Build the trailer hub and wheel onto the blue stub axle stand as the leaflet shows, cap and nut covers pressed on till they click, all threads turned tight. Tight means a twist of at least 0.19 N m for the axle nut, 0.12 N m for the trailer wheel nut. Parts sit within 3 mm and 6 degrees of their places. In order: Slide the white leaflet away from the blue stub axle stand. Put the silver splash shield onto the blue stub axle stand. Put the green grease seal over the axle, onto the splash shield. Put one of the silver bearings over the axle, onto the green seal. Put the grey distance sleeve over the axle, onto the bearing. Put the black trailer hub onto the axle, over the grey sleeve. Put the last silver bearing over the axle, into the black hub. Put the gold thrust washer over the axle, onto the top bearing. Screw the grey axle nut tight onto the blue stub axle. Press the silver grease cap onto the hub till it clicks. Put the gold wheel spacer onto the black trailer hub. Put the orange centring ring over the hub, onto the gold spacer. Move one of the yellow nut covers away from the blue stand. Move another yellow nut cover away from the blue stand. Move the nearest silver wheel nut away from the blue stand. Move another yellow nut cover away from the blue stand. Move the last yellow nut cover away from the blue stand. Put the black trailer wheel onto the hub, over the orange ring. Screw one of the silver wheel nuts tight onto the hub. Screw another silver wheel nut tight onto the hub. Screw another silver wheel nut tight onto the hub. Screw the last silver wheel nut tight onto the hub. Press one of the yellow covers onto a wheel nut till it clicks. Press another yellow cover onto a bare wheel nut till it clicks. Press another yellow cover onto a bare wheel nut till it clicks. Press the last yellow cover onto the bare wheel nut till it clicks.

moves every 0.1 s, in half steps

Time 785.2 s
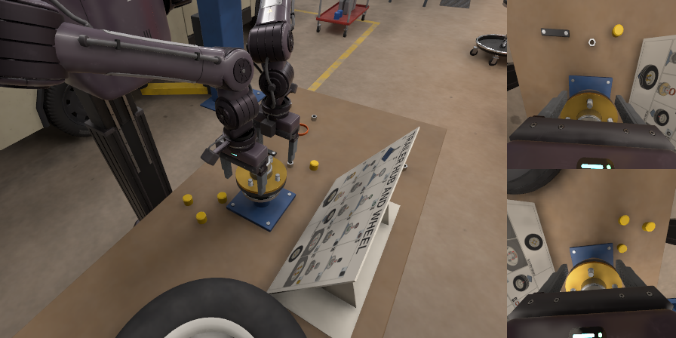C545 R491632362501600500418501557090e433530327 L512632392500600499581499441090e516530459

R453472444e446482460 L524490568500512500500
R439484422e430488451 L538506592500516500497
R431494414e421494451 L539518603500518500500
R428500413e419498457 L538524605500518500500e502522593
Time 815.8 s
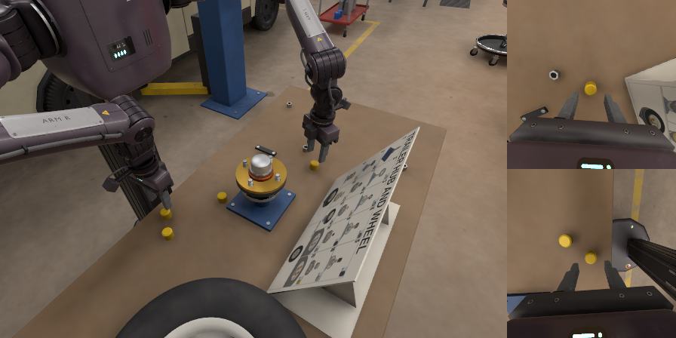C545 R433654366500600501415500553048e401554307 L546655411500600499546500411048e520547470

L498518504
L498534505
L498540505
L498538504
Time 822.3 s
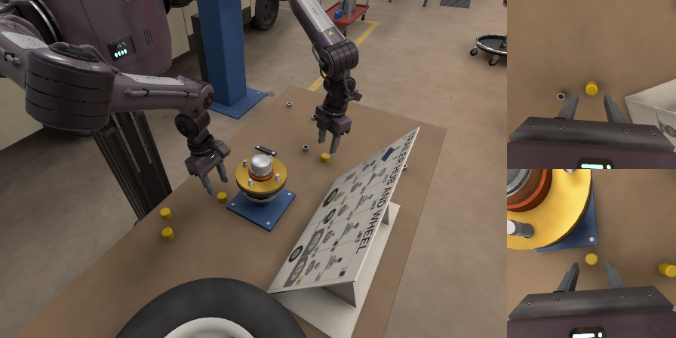C545 R471657381517598487442500418048e439548331 L556654420500600499546500411048e520547474

R504536495
R505538494
R504534495
R503528497
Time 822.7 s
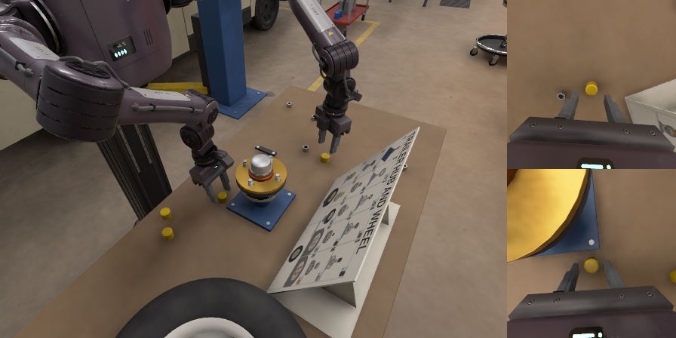C545 R473665380517598488442500418048e440554332 L556654420500600500546500411048e520547474

R499516497
hold
hold
R497498501501500498468
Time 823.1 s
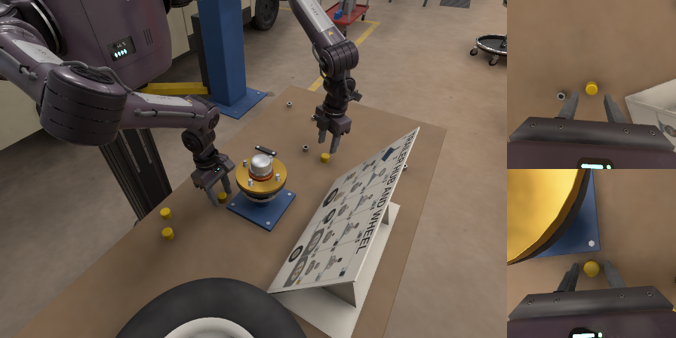C545 R473667380517598487443500418048e440555332 L556654420500600499546500411048e520547474

hold
hold
hold
hold
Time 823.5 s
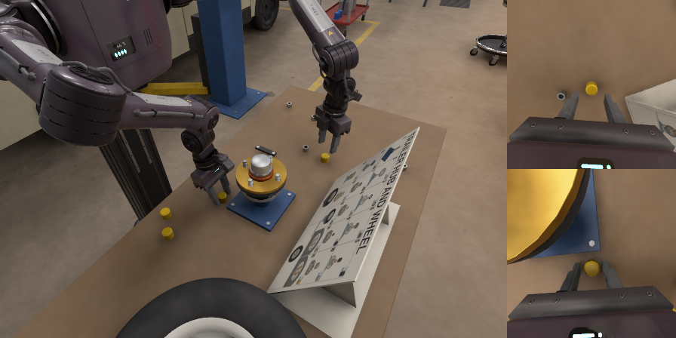C545 R473667380518598488443500418041e440555332 L556654420500600499546500411048e520547474

hold
hold
hold
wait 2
R490478493
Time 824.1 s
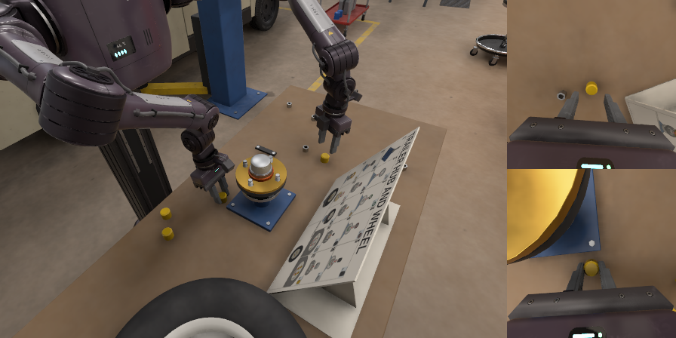C545 R473667380518598488443500418026e440555332 L556654420500600499546500411048e520547474

R481458485e485468480
R471452467e471458467
R461460450e456460456
R454476427
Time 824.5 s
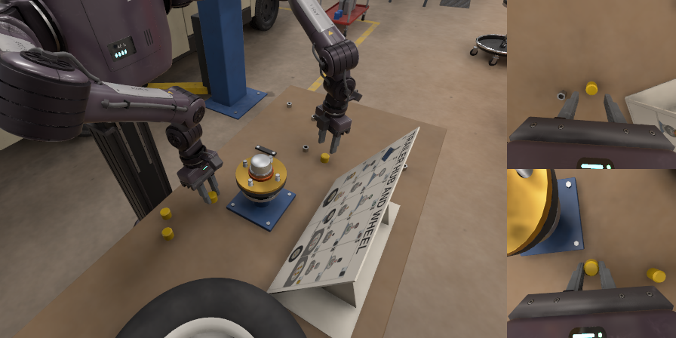C545 R466657371518598488443501418026e434547325 L556654420500600499546500411048e520547474

R450492412e412490432
R448498406e382514427
R449500404e368524434
R449500404e362522451
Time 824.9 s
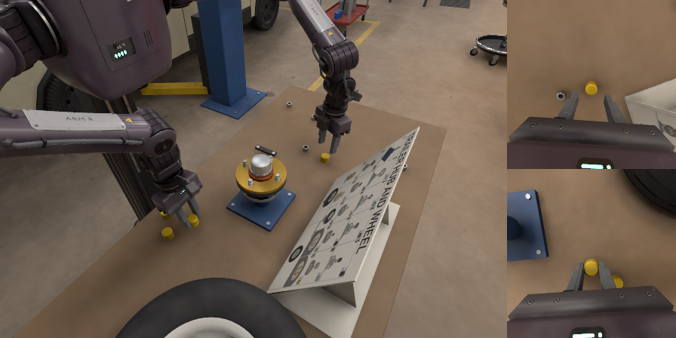C545 R456657350518598488443501418026e409548310 L556654420500600500546500411048e520547475

R451502410e367522469
R458510424e393520485
R467522441e430514495
R483530466e470512498
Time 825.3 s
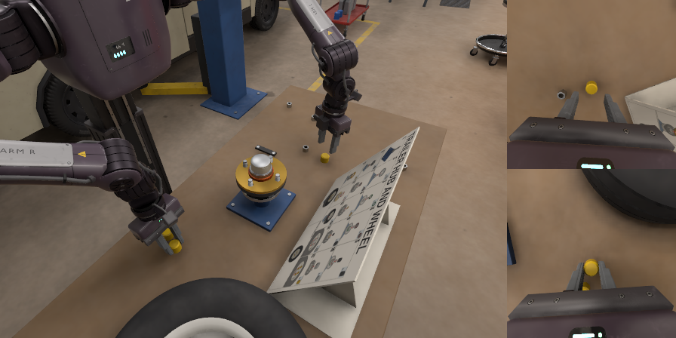C545 R447661335518598488442501418026e385552305 L556654420500600500546500411048e520547474

R493532486
R497518497
R499504502
hold
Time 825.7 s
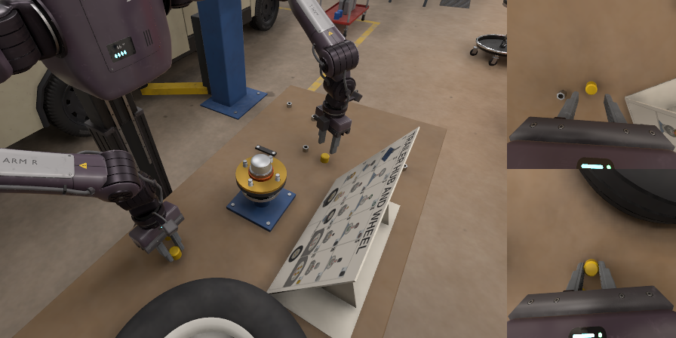C545 R447664334518598488443500418026e384553305 L556654420500600500546500411048e520547474

hold
hold
hold
R497508501
R497516501e505514502
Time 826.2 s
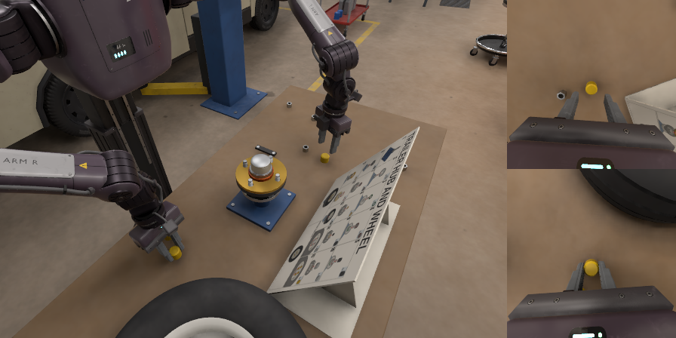C545 R447665334518598488443501418026e384554305 L556654420500600500546500411048e520547474

R497514501e499518502
R500506500e500516504
hold
hold
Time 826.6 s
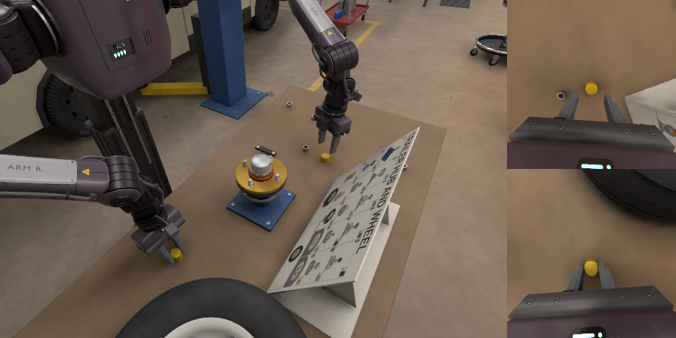C545 R447667334518598488443500418026e384557305 L556654420500600500546500411048e520547474

hold
R499498502500500500522
hold
hold
R497500501
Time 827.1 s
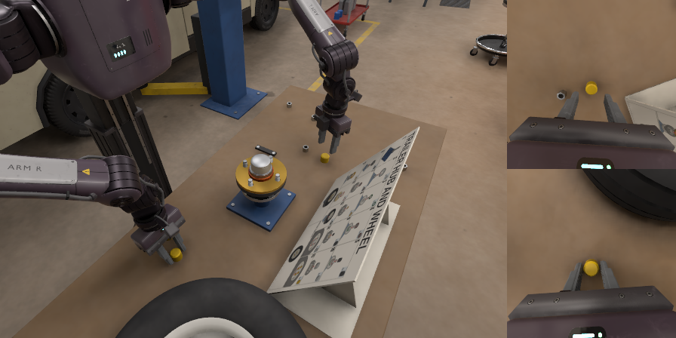C545 R447667334518598488443500418040e384556305 L556654420500600500546500411048e520547474

hold
hold
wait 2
R500474500 L493474501500508500500
R500446500 L482452501500514500500
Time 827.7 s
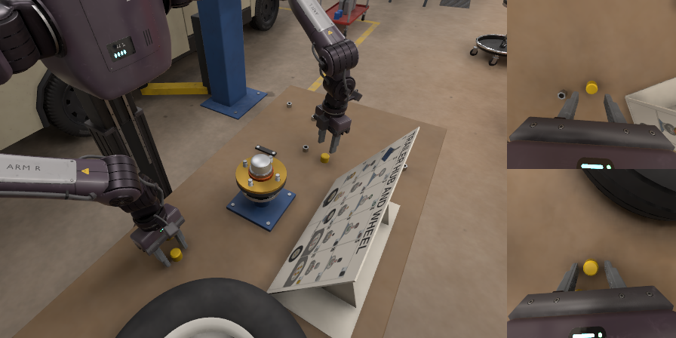C545 R447665334518598488443500418048e383556305 L555652420500600500544500410048e520546475

R500420496502498505500 L461442500498520499500
R503406488506498511500 L443446501500524500500
R516404465509498515500 L445464500500520500500
R525412443512498517500 L461486500500514500500e498484505
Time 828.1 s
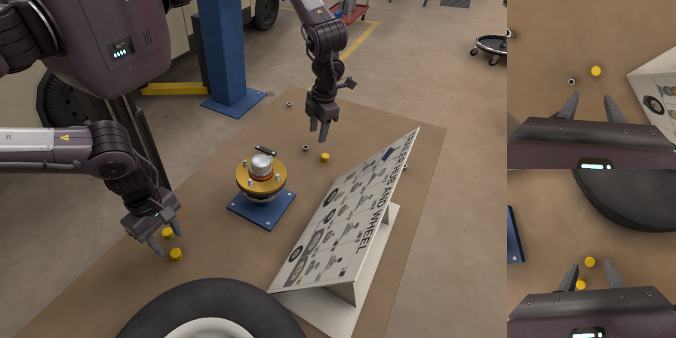C545 R449646330512599492444500417048e380548305 L545642419500600499530499405048e519539482

R534430430512500517500 L478498499
R536450431510500516500e541472501
R527472444508498512500e543480502
R516490464503498508500 L498498504
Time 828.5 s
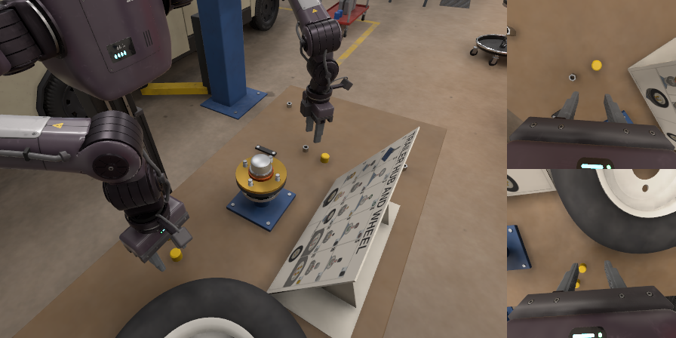C545 R456635316501600500444501417048e386543305 L543642419500600499527499404048e519538482

R507498484501500503500
hold
hold
hold
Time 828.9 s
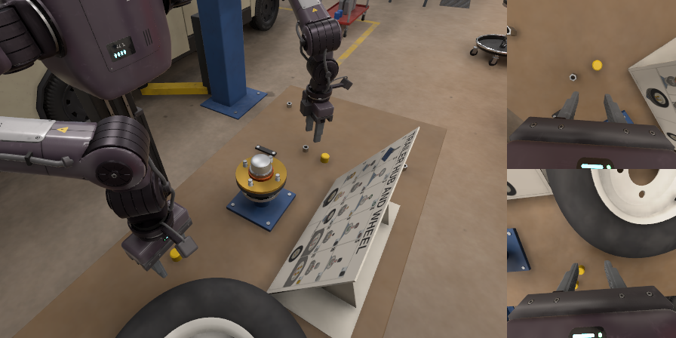C545 R457635314500600501444500417048e388542305 L543641419500600499527499404048e519538482

hold
B503494500
B507483500
B512470500
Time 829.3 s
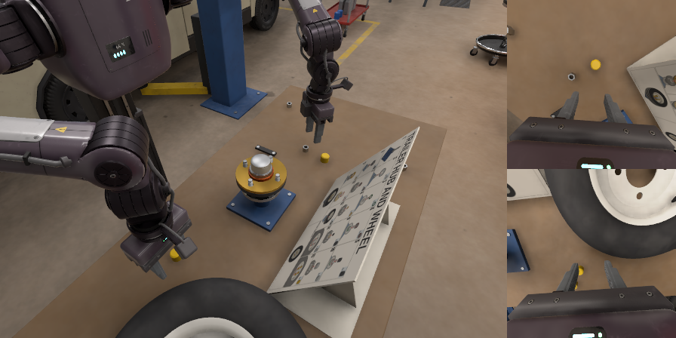C545 R457634312499600500444500417048e387542302 L543642417500600499527499404048e518538479

B517459500
B521451499
B523446499
B523443500
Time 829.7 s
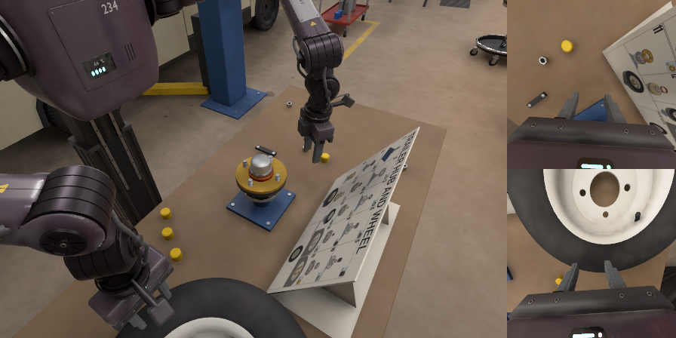C545 R452635288499600501444500417048e383543280 L538642393500600499527499404048e514538456

B523443500
B523446500
B521451500
B517459500
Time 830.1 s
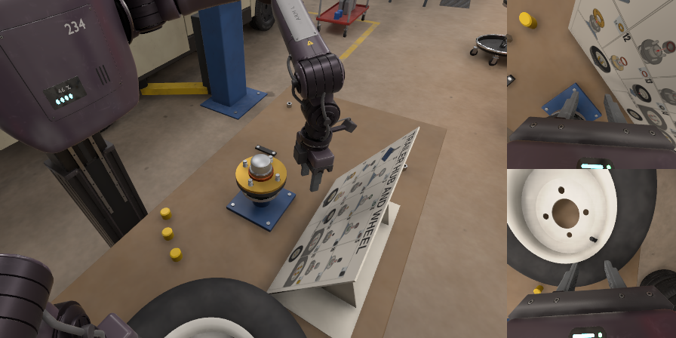C545 R447635263500600501444501417048e378542255 L533641368500600499527499404048e509538431

B513469500
B508481500
B503492500
hold
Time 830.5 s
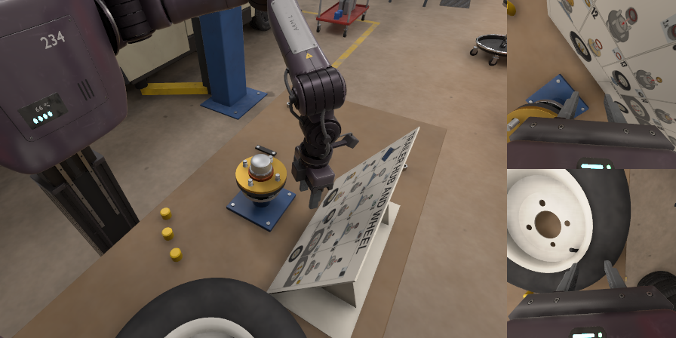C545 R445635252500600501444501417048e376542245 L531641358500600500527500404048e507538422

hold
hold
hold
hold
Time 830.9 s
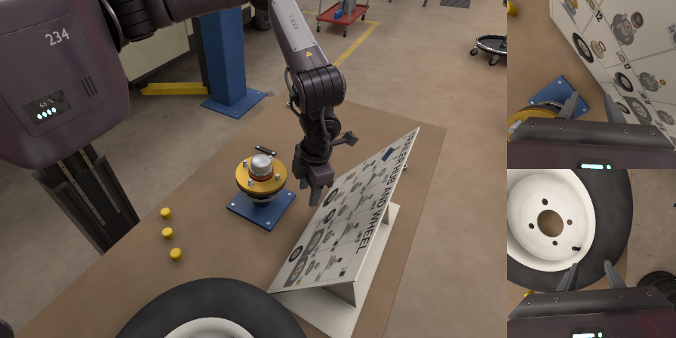C545 R445635254500600501444500417048e376542245 L531642359500600499527499404048e507538421

hold
hold
hold
hold
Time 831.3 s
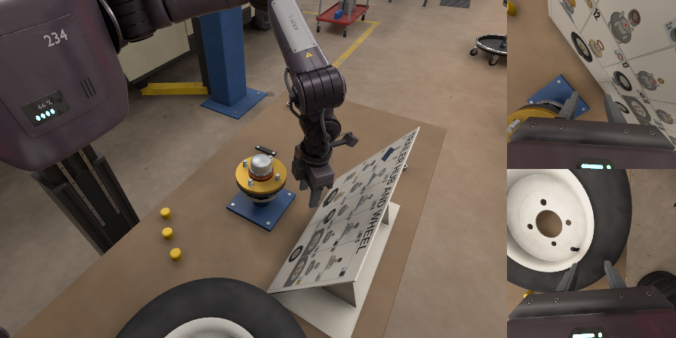C545 R445635253500600501444500417048e376542245 L531642359500600499527499404048e507538421

R506494487500500500529e514490502 L488482483500508500519
R515492467500500500540e523480504 L477466459500518500537
R525496443500500500540e535486505 L462462428500528500500
R533508427500498500540 L450468403500536500540
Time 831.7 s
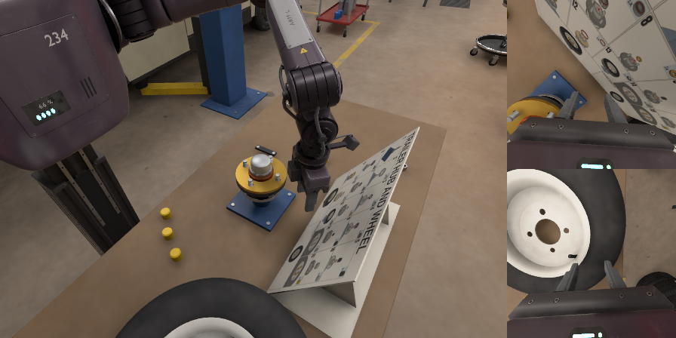C545 R449634246499600501444500417048e379540245 L527636350500600499515499401056e507535415

R533518427500498500540 L443476393500540500540
R529522436500500500540 L442482390500540500540
R519520458498500499539 L439486391500540500500
R509516480 L438492393498538499500e468496391
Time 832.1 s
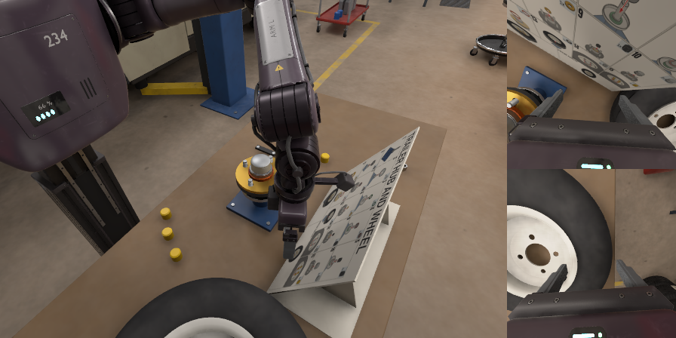C545 R455639232499600501445500417100e388542247 L514632325499600500484500401110e504533394

R502508495 L440498394498538499500
L443504393498538499500
L446518401500538500500
L454530413500534500500
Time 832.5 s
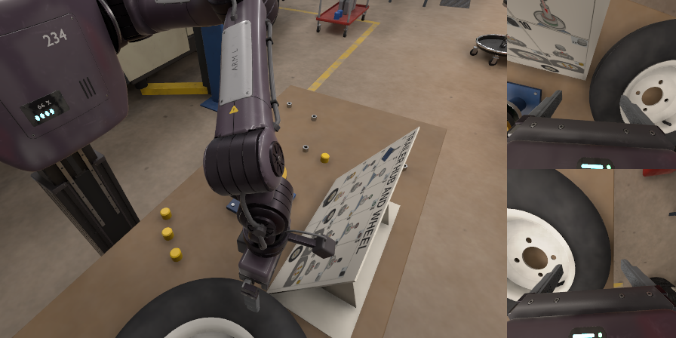C545 R455640231499600501445500417110e389542247 L502634302499600500457500410110e494535371

R500498504 L469534442498526499500
L484532473498516499500
L494518495497508501500
L498504504
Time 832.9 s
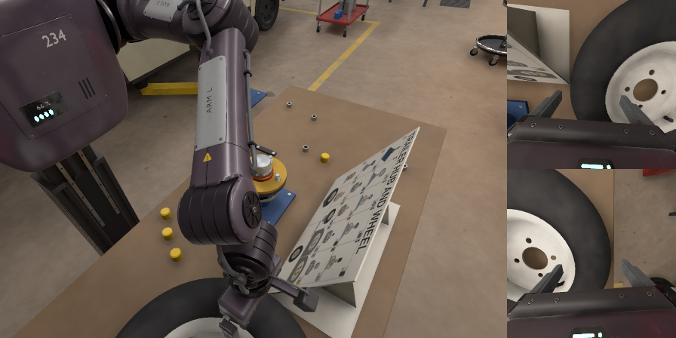C545 R456640231499600501445500417110e389542247 L497640293499600500444499417110e488540362

hold
hold
hold
hold
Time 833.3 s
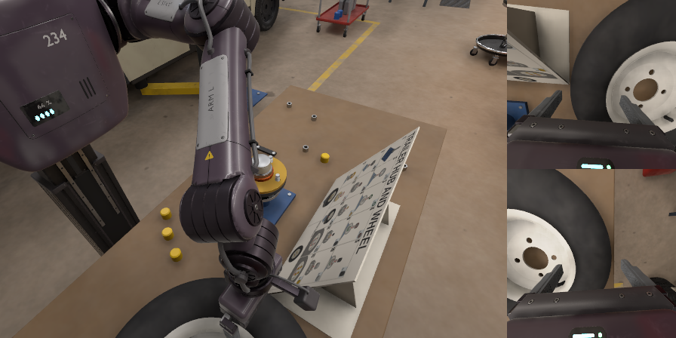C545 R456640231499600500445500417110e389542247 L497640293499600499444499417110e488540362

hold
L501498507
hold
hold
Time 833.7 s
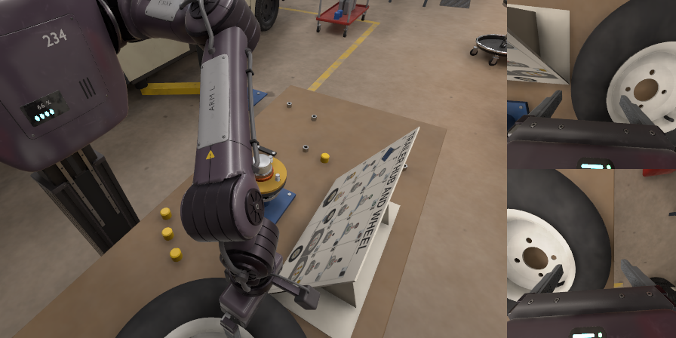C545 R456640231499600501445500417110e389542247 L498640293499600499444499417110e488540363

hold
R498514504 L496514505
R499530506 L493530506
R499538506 L496538505
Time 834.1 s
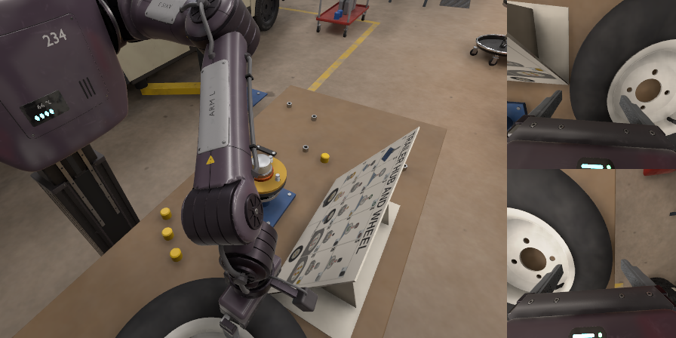C545 R455644232499600501445500417110e390544247 L497644293499600499444499417110e488542362

R500536504 L498538504
R498534504 L498534504
R499528502 L498528504
R498514504 L498516504
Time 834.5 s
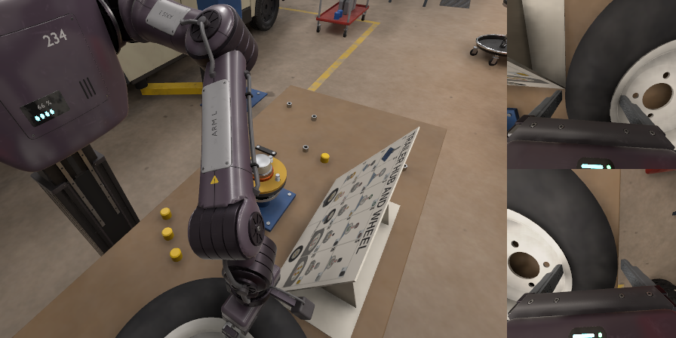C545 R456652232499600501445500417110e392548247 L497652293499600499444499417110e487547361

R498502504
hold
R498498504500500500478 L498498505500500500478
hold
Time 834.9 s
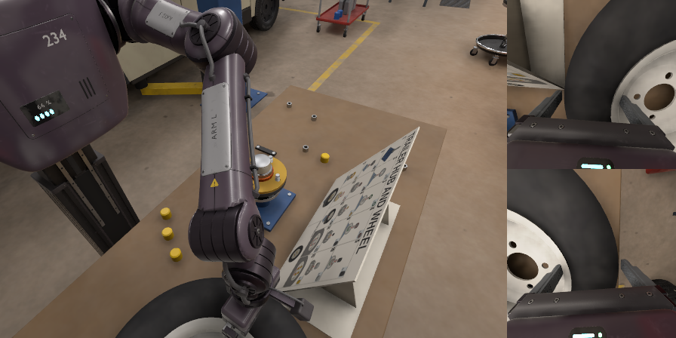C545 R456652232499600501445500417110e392548247 L497652293499600499444499417110e487548361

hold
hold
hold
hold
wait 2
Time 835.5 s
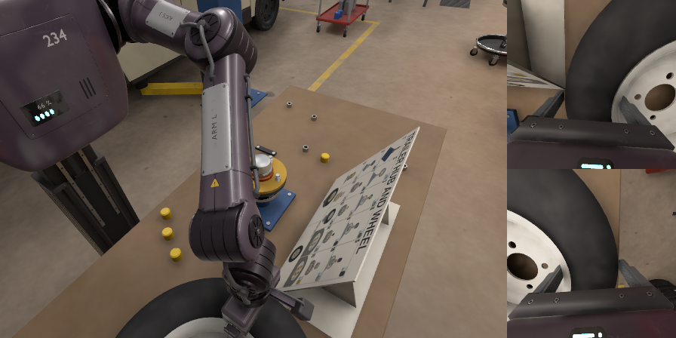C545 R456652232499600501445500417102e392548247 L497652294499600500444499417102e487548361

R500472504 L497474501
R498446505501502498500 L497446501
R492408512501504498500 L498408505498504499500
R480372524499506497500 L492374514496506498500
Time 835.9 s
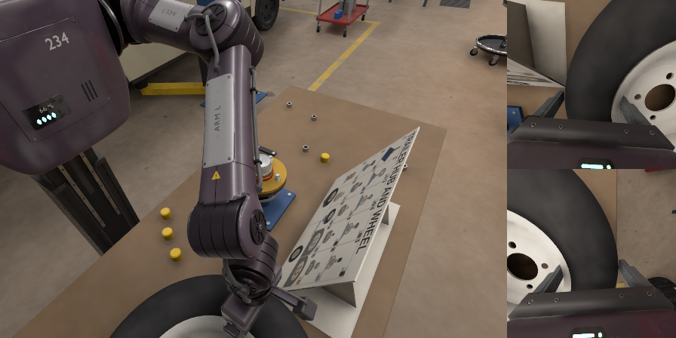C545 R455645232499600501443500418102e388545246 L497645293499600500443500418102e489542363

R467370540499508497500e460450497 L480374524498508499500e504428520
R459386547499508497500e458446501 L473390532498508499500e503436523
R454404554501508498500e457454503 L468406538500508500500e505446528
R457410557500508500500e457456507 L470412543499508502500e509448535
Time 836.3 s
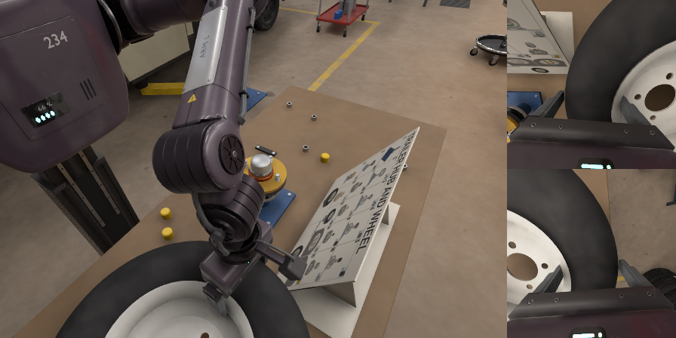C545 R446623241499600501438500421102e375534246 L492623299500600500438500422102e492527371

R457414566500508500500e461454509 L470418552499508502500e509450544
R461416577501508498500e466456511 L475420561499508502500e509454548
R474418587501508498500e483452514 L488422569500508500500e510458555
R492424591501508498500e503444519 L504426574498508499500e503452561
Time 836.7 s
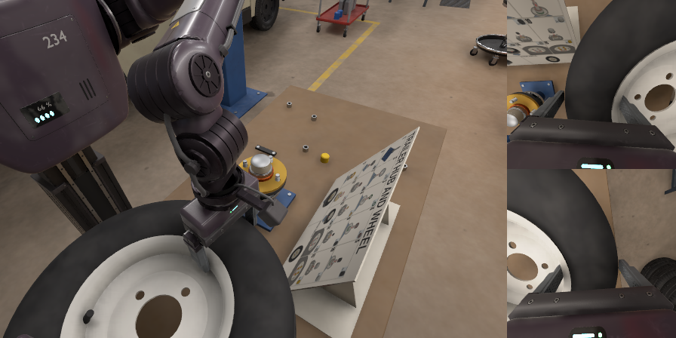C545 R438608256499600501433500426102e366525248 L488608311499600500433499426102e495517384

R515434592501508498500e528442521 L527436576498508499500e497448565
R535442588501508498500e550440525 L547446572500508500500e498460563
R552454580499508497500e566442530 L562458563500508500500e501478555
R557466572499506497500e571456528 L567468556500508500500e502488545
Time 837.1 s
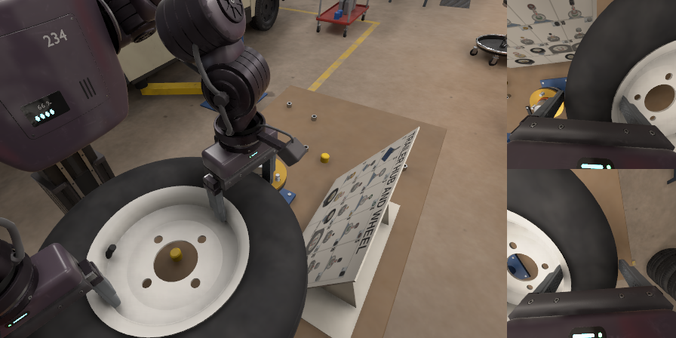C545 R444599274499600501428500431102e374513253 L497599326499600500428499430102e496509400

R546480554501504498500e561476521 L552480541500506500500e501494527
R528488535501502498500e546488514 L532488526e502498510
R510490516e527494508 L511490509498502499500e501502498
R499486506e515496505 Le497502492
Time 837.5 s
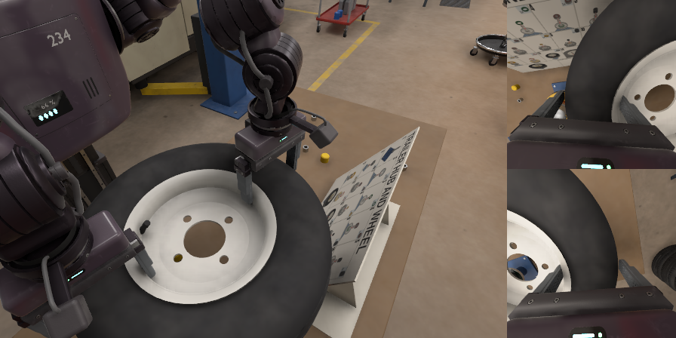C545 R451599282499600501426500433102e383510256 L506599332499600500427499432102e497509405

Re509498504
hold
B500501501
B497507510
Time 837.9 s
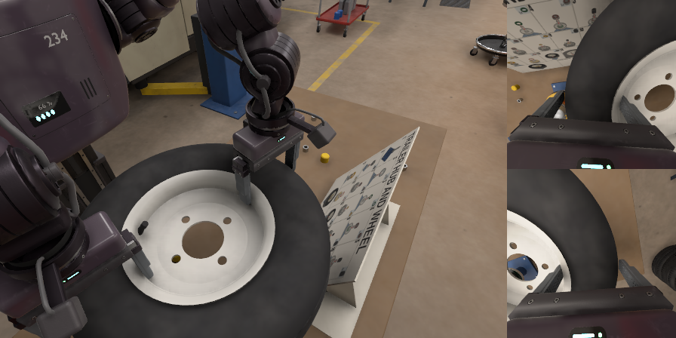C545 R451599282499600501426500433102e383510256 L506599332499600500426499432102e497509405

B493517527
B488528545
B485535556
L501486522 B483538560
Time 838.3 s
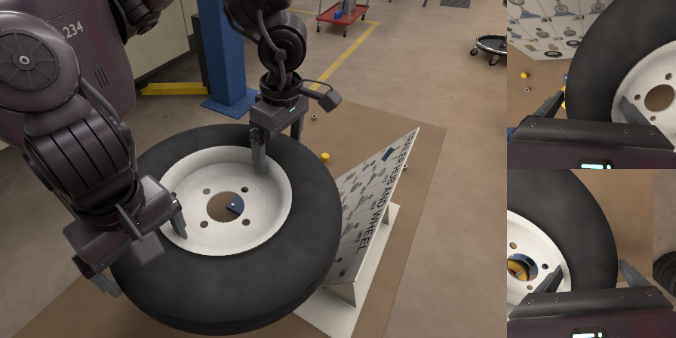C545 R463599300499600501434500425102e400510268 L512599357499600500435499424102e495509431

B484536556
B488529545
B493518528
hold
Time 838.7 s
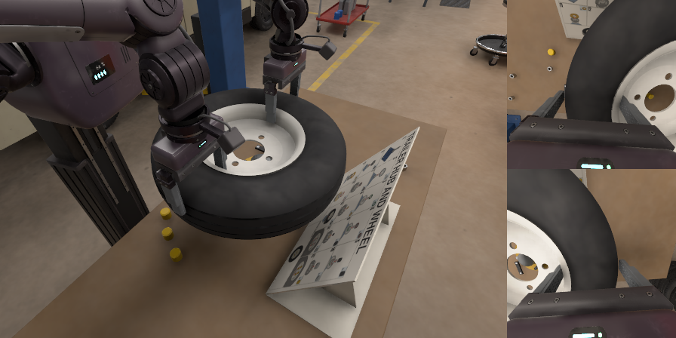C545 R476598330499600500446499416102e417510284 L516599392499600498446498416102e489509458

hold
hold
hold
hold
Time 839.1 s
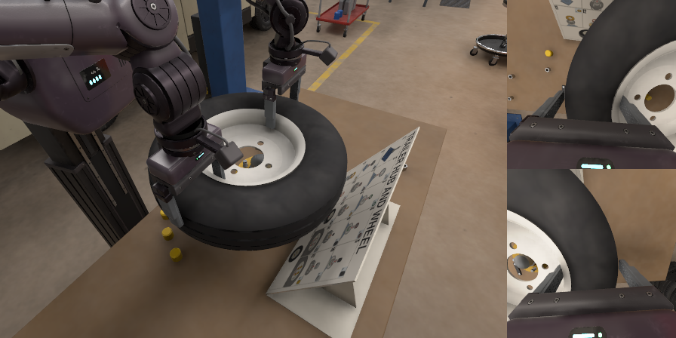C545 R475599324499600501445500416102e416510284 L516599386499600500446499416102e489509457

hold
hold
hold
hold
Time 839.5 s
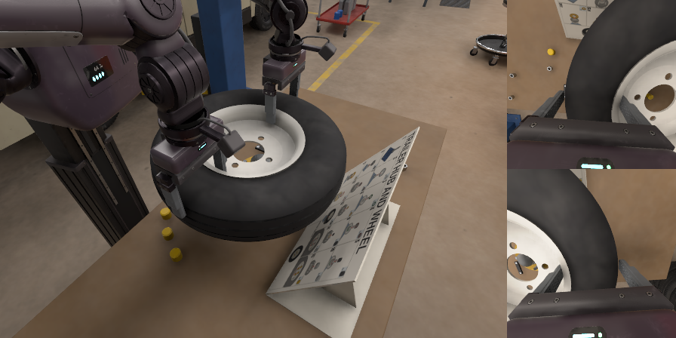C545 R476598327499600500446500416102e417510284 L516599390499600499446499416102e488509458

hold
R502482525 L504482526
R511480558 L511480558
R521488584 L519490583
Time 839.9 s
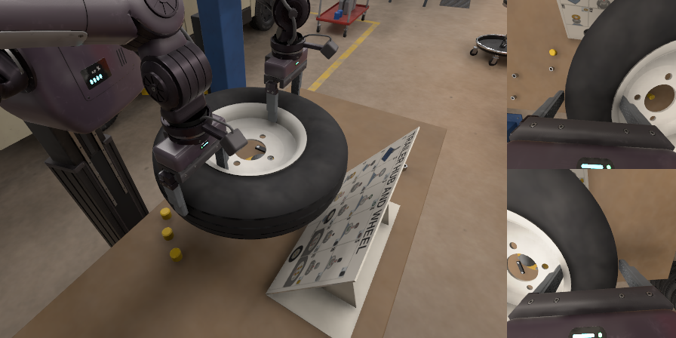C545 R477598331499600501445500416102e420509287 L518598393499600499446499416102e488509462

R523504589 L523506589
R517522565 L517522565
R505536528503498499500e537520519 L505536528502500501500
R496548500e528524511 L495546502
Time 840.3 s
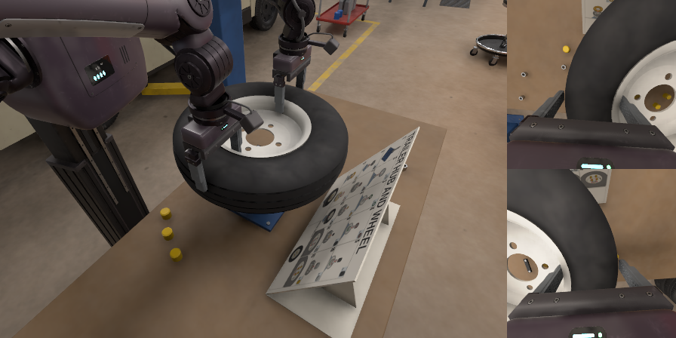C545 R482605346498600500445499416102e432511294 L522605409499600499446498416102e488513472

R493554492e526530505 L493550492
R491556496e526532505 L492554494
R493552501e527530508 L493554501e523546488
R496542505e523526508 L495544506e520546489
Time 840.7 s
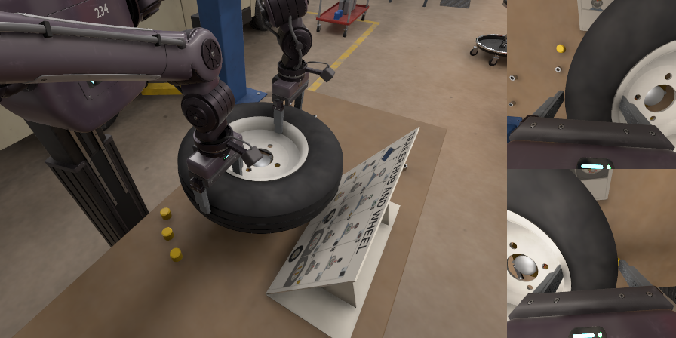C545 R481620344499600501445500416102e437518294 L522620407499600500446499416102e492521470

R496528505e519522506 L496530505e512530483
R495508502e511512505 L495508502e505510485
R492492499e505502504 Le504500486
Re503498503 L493484497
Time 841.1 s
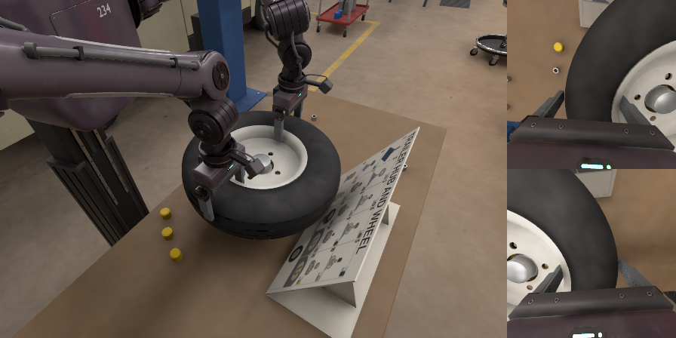C545 R482626345498600501445500416102e439521294 L522626408499600500446499416102e493525470

hold
L496486500
hold
hold
